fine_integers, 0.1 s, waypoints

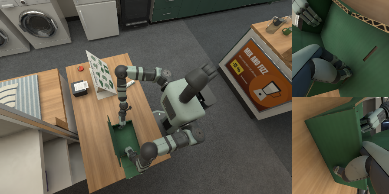R 460 -90 28, 44 -2 -90, 5 100 1, 4, tips 10 37 102, 17 53 103, 4 53 104, -10 54 102. L 468 148 19, 29 10 -95, -12 99 7, 0, tips 17 -29 105, 18 -38 104, 2 -40 102, -11 -40 101. Base. Camera 452 197 1197, -23 -35 -91, -93 36 9
45980,-8975,2759,718,26810,-74,365,968,3676,10166,1684,5269,10345,382,5333,10410,-1001,5387,10221,46816,14825,1878,-1500,28369,1302,0,1699,-2933,10548,1766,-3841,10424,232,-3993,10234,-1073,-4011,10082,0,0,0

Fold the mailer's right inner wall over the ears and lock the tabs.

46330,-10620,2152,484,26834,-3,0,1579,5968,8879,1648,4012,9914,404,4530,10111,-961,4921,10056,47167,15113,1896,-1707,28511,1360,0,1730,-6175,8840,1371,-1580,8938,446,-3260,9814,-960,-3658,9962,6,-1,-3
